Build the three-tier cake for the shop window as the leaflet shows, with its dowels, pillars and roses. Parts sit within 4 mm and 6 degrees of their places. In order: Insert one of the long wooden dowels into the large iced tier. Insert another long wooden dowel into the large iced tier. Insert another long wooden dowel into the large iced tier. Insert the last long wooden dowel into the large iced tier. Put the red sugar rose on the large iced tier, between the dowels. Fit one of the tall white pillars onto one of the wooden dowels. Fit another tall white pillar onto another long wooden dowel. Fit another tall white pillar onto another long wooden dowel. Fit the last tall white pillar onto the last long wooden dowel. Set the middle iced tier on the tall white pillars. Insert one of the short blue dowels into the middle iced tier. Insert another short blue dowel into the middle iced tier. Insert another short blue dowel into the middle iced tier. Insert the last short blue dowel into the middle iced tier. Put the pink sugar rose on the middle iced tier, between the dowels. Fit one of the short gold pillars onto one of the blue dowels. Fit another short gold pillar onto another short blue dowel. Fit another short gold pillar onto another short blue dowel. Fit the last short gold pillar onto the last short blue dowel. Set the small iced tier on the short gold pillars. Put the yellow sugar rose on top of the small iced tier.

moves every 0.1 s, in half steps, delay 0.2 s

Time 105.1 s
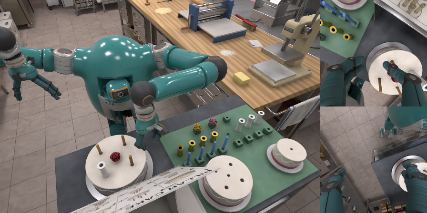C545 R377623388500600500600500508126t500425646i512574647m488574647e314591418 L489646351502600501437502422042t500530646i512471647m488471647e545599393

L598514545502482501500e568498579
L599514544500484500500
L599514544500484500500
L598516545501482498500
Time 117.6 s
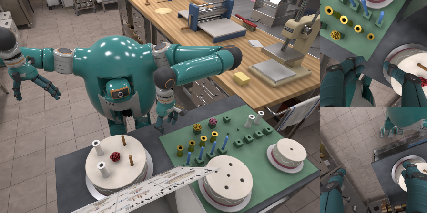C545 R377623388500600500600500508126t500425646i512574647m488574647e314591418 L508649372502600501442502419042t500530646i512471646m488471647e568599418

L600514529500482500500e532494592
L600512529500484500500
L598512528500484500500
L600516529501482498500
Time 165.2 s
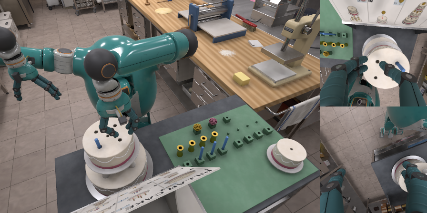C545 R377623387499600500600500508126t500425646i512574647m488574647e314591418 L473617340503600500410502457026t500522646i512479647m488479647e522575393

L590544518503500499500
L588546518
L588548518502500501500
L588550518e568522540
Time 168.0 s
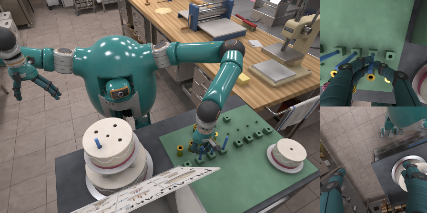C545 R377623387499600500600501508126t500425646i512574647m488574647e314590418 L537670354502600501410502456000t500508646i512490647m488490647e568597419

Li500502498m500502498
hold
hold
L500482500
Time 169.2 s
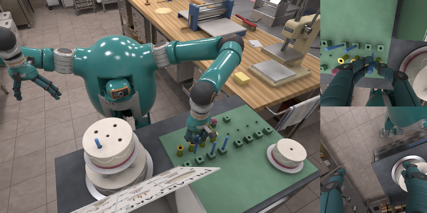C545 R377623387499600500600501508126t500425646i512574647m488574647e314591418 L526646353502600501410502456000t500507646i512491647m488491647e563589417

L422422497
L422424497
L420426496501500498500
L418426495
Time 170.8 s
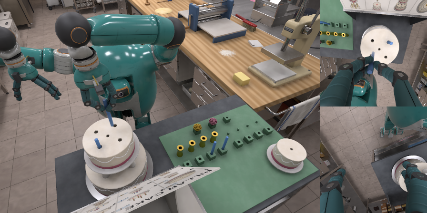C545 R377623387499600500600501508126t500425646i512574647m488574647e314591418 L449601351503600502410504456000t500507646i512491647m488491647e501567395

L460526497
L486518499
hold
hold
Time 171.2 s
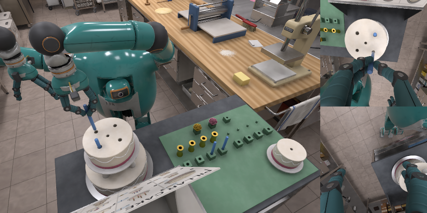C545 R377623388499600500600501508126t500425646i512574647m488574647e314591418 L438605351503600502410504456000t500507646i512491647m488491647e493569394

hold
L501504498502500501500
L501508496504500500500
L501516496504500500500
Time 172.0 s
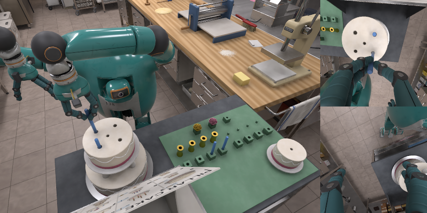C545 R377623388499600500600501508126t500425646i512574647m488574647e314591418 L438611350503600504410505456000t500507646i512491647m488491647e494571392

L500548500
L500550500
L500548500
L500534500
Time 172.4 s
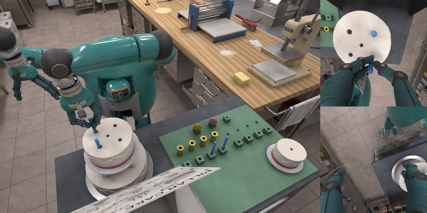C545 R377623387499600500600501508126t500425646i512574647m488574647e314591418 L438621350503600504410505456000t500507646i512491647m488491647e497574390

L500518500
hold
L500502500
hold
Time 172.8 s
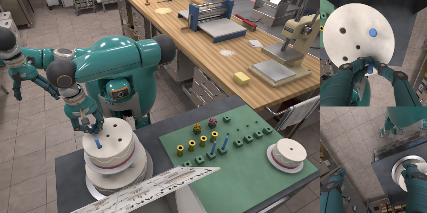C545 R377623388499600500600501508126t500425646i512574647m488574647e314591418 L438627350503600504410505456000t500507646i512492647m488491647e499577388

hold
Lt500499499i500501499m500501499
L500502500500502500500t500505500i500495500m500496500
Lt500513500i500490500m500490500
L500500500500500500500t500514500i500488500m500489500
Li500489500m500490500
Li500495500m500495500
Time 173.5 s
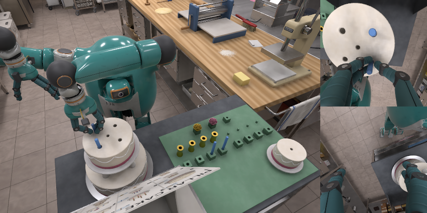C545 R377623388499600500600501508126t500425646i512574647m488574647e314591418 L438627350503600504410505457007t500512646i512488646m488487646e499577388

L500500500m500498500
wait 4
L500498500
L500492500
L500484500
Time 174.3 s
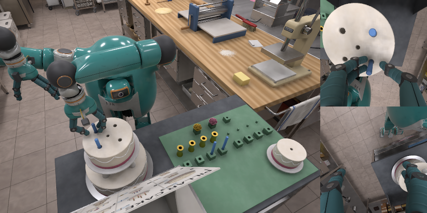C545 R377623388499600500600501508126t500425646i512574647m488574647e314591418 L438627350503600504410505456026t500522645i512479646m488479646e499577388

L500472500e491484512
L500456500
L508448501
L523450501
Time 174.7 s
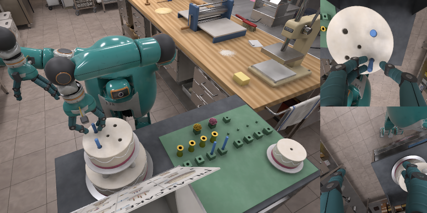C545 R377623387499600500600501508126t500425646i512574647m488574647e314591418 L439624350503600504410505456026t500522645i512479646m488479646e498575389

L547462501
L575480506
L593502509500502500500
L602518508
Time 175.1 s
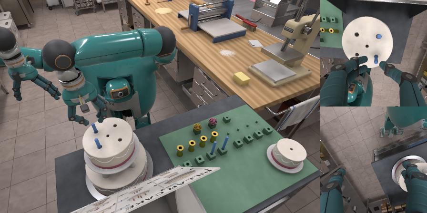C545 R377623387499600500600500508126t500425646i512574647m488574647e314591418 L446613351503600504410504457026t500522645i512479646m488479646e505571393

L602526508500502500500
L600530508500504500500
L600532508e587512530
L601534510501502498500
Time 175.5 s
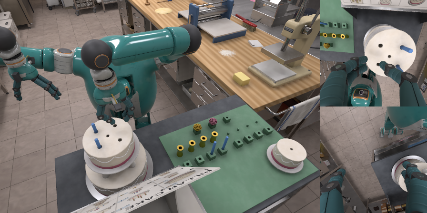C545 R377623387499600500600500508126t500425646i512574647m488574647e314591418 L468617353503600503409504458026t500522645i512479646m488479646e527573396

L600536509500502500500
L598538509500504500500
L598542509
L596542508500502500500
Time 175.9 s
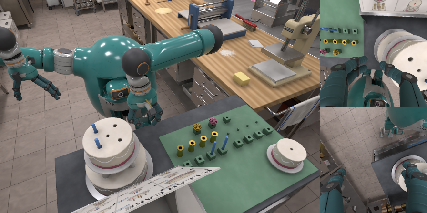C545 R377623388500600500600500508126t500425646i512574647m488574647e314591418 L488624354503600503409503459026t500522645i512479646m488479646e541576402

L596544508500502500500e560526545
L595544510e554522549
L596544508498504499500
L596546508
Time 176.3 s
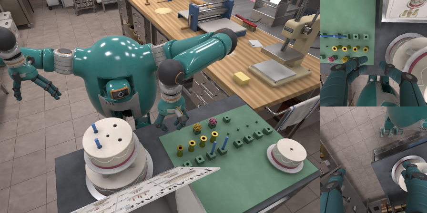C545 R377623388499600500600500508126t500425646i512574647m488574647e314591418 L509633356502600502408503461026t500522645i512479646m488479646e556583411

L596548508501502498500
L593548509501502498500
L590548508
L583552507498502499500
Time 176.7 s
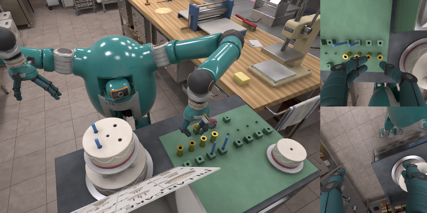C545 R377623388499600500600501508126t500425646i512574647m488574647e314591418 L533645358503600502407503463026t500522645i512479646m488479646e568591424

L564550506
L540544503
L519530501500500500500
hold
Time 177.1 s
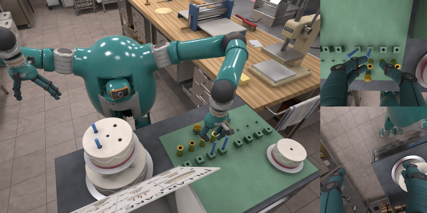C545 R377623388499600500600501508126t500425646i512574647m488574647e314591418 L549656359503600501407503464026t500522645i512479646m488479646e572595429

L500502500
hold
L500500500
L500506500t500495500i500504500m500504500
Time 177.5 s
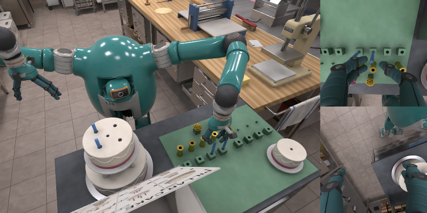C545 R377623388499600500600501508126t500425646i512574647m488574647e314591418 L550659359503600501407503464026t500522645i512479646m488479646e572596429

L499518502
L500530504t500495500i500504500m500504500e500500500
L500540504t500495500i500504500m500504500
L499540502t500495500i500504500m500504500
L499534502t500495500i500504500m500504500
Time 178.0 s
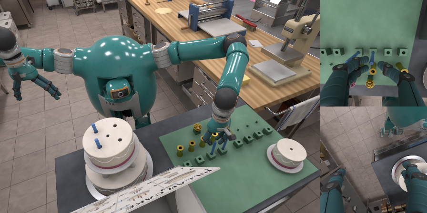C545 R377623388499600500600501508126t500425646i512574647m488574647e314591418 L551662360503600501407503464018t500517645i512482646m488482646e572596429

L500522500t500495500i500504500m500504500
Lt500495500i500504500m500504500
Lt500495500i500505500m500504500
Lt500495500i500505500m500504500
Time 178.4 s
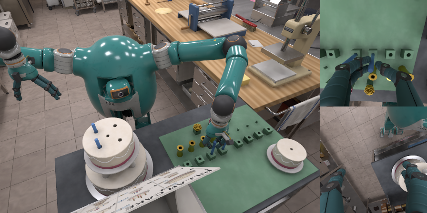C545 R377623387499600500600501508126t500425646i512574647m488574647e314591418 L551670360503600501407503464006t500510645i512487646m488487646e573598429

Lt500499500i500505500m500505500
Lt500501500i500506500m500505500
Lm500506500
Lt500495498i500502499m500502499
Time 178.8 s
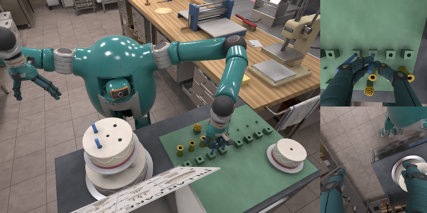C545 R377623388499600500600501508126t500425646i512574647m488574647e314591418 L550670360503600501407503464000t500508646i512490647m488490647e573598429

hold
hold
hold
hold
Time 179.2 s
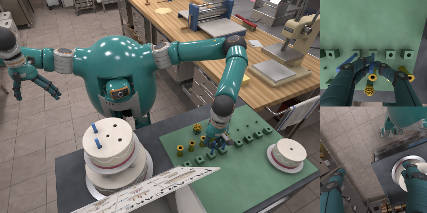C545 R377623388499600500600501508126t500425646i512574647m488574647e314591418 L550670360503600501407503464000t500508646i512492647m488492647e573598429

hold
L501482498
L499462497
L496448499
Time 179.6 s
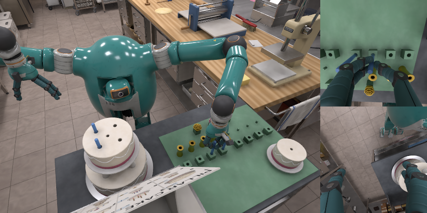C545 R377623387499600500600501508126t500425646i512574647m488574647e314591418 L551668360503600501407503464000t500508646i512491647m488491647e573597429

L488440497
L464432492500504500500
L441428487500506500500
L424428485501508498500e473470466
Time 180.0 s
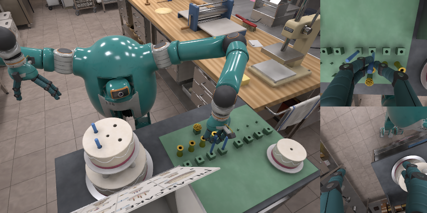C545 R377623388499600500600501508126t500425646i512574647m488574647e314591418 L547655359503600501406503465000t500507646i512491647m488491647e571594428

L419430483501510498500e465466458
L417430482500510500500e461466457
L414430483502510501500
L414434483502510501500
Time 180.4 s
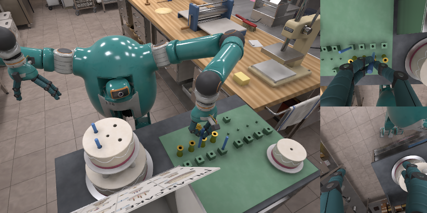C545 R377623388499600500600501508126t500425646i512574647m488574647e314590418 L530639356503600500404503472000t500507646i512491647m488491647e564587420

L415432481499510502500
L415434481500512500500
L412434482500512500500
L412436482500512500500e431464462
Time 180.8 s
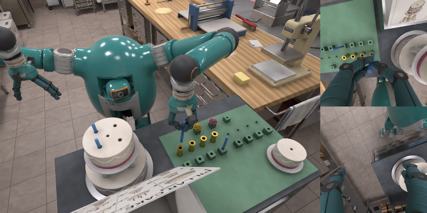C545 R377623387499600500600501508126t500425646i512574647m488574647e314591418 L513626352503600501402503479000t500507646i512491647m488491647e556582412

L412438482500510500500e425464466
L410436482500510500500e417468465
L412438482498510499500e415470470
L412450482500510500500
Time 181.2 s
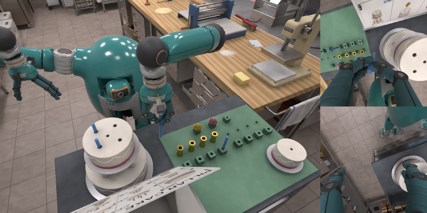C545 R377623388499600500600501508126t500425646i512574647m488574647e314590418 L491610348503600501401503489000t500507646i512491647m488491647e536573401

L414460483500508500500e411478480
L410480482499508502500e411478486
L412502482497508501500
L434520487
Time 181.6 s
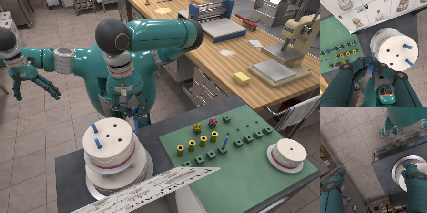C545 R377623387499600500600501508126t500425646i512574647m488574647e314590418 L471601344503600501400503496000t500507646i512491647m488491647e516568397

L462524492
L484518496500500500500
hold
hold
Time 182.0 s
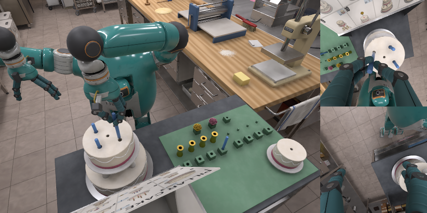C545 R377623387499600500600501508126t500425646i512574647m488574647e314591418 L461606342503600500400503498000t500507646i512491647m488491647e508570394

hold
L498502499501500498500
L498506499500500494500
L498516499
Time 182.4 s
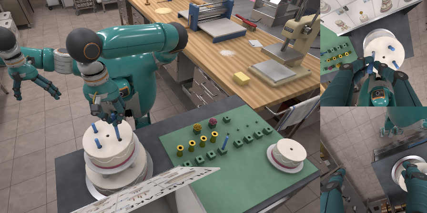C545 R377623388499600500600501508126t500425646i512574647m488574647e314591418 L461606342504600500400504498000t500507646i512491647m488491647e508570394

L497524501501500498500
L500536500
L502546501
L502550501
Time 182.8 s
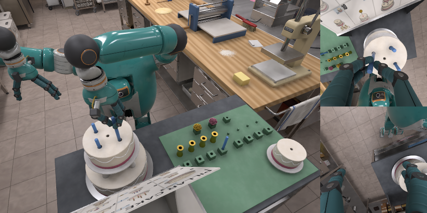C545 R377623388499600500600501508126t500425646i512574647m488574647e314591418 L460610342506600500400506498000t500507646i512491647m488491647e508571393

L500548500
L500550500
L500548500
L500534500
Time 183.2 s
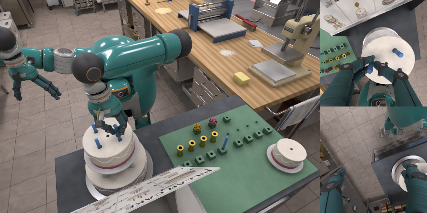C545 R377623388499600500600501508126t500425646i512574647m488574647e314591418 L461622342507600501400507497000t500507646i512491647m488491647e512575391

L500518500e502500501
hold
L499502502
hold
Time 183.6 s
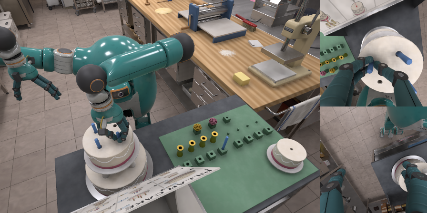C545 R377623388499600500600501508126t500425646i512574647m488574647e314590418 L461627342506600500400506497000t500507646i512491647m488491647e513576390

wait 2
Lt500501499i500499499m500498499
Lt500509500i500493500m500492500
Lt500514500i500489500m500489500
Lt500513500i500489500m500489500
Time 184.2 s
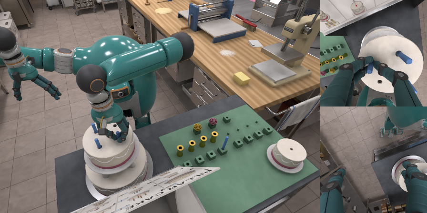C545 R377623388499600500600501508126t500425646i512574647m488574647e314590418 L461627342506600501400506497001t500508645i512490647m488490646e513576390

hold
Lt500503500m500497500
Li500499500
hold
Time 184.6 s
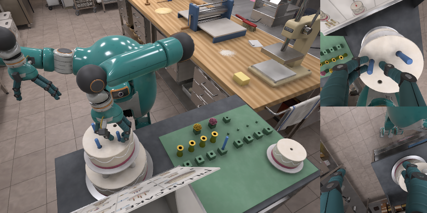C545 R377623388499600500600501508126t500425646i512574647m488574647e314590418 L461627342506600501400506497025t500522645i512479647m488479646e514576390

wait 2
L500498500
L500496500
L498488499
L498478499
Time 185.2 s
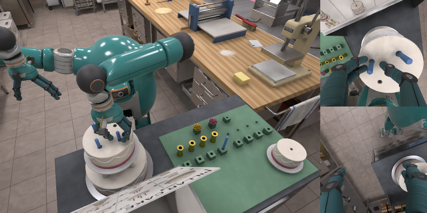C545 R377623388499600500600501508126t500425646i512574647m488574647e314590418 L461627342506600501400506497026t500522645i512479647m488479646e514576390

L500460500
L504448500
L520446504
L539456509
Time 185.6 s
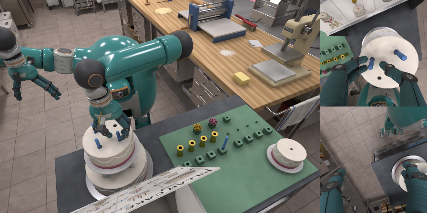C545 R377623387499600500600501508126t500425646i512574647m488574647e314590418 L461620342506600501400506497026t500522645i512479647m488479646e512573392

L568476514
L591498521
L603520524
L603534524501500503500e595512538
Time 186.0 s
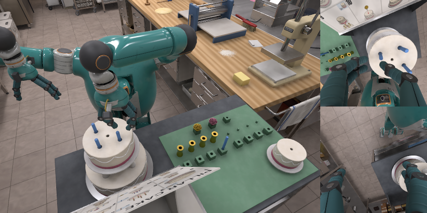C545 R377623388499600500600500508126t500425646i512574647m488574647e314590418 L469613344506600500400506498026t500522645i512479647m488479646e518571395

L601540523
L598540524
L599542522
L599542522
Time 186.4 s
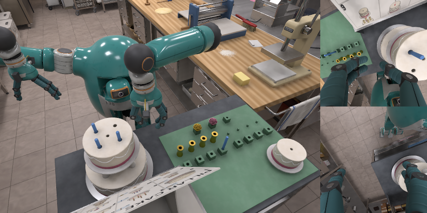C545 R377623388500600500600500508126t500425646i512574647m488574647e314590418 L494620350505600500400505497026t500522645i512479647m488479646e544576405

L598542524
L598544524501502503500e560526554
L597544521
L597546521
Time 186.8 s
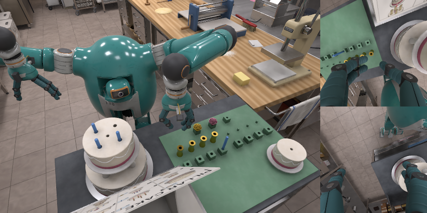C545 R377623387500600500600500508126t500425646i512574647m488574647e314590418 L514628354505600500400505497026t500522645i512479647m488479646e555581413

L596548523
L596548523
L594548522
L594550522500500500500
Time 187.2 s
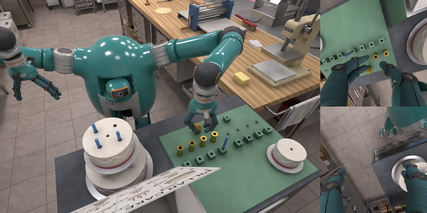C545 R377623387499600500600500508126t500425646i512574647m488574647e314590418 L535639359503600500400503498026t500522645i512479647m488479646e567587425

L591554521
L581554517
L556548511500500500500
L527540507
